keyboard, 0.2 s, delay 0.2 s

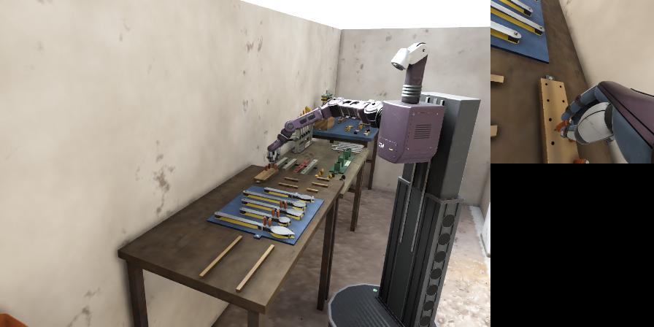R 162 555 1681, 0 100 0, -92 0 -38, 4, tips 11 31 105, 20 48 106, 6 48 105, -8 34 50, -18 33 46. Base. Camera 1462, 0 32 95, 100 -1 0

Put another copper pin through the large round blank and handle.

> d6 s48 x4 thumb 0 1 -1 index 0 -1 -1 middle -1 -1 -1 little 0 1 -1
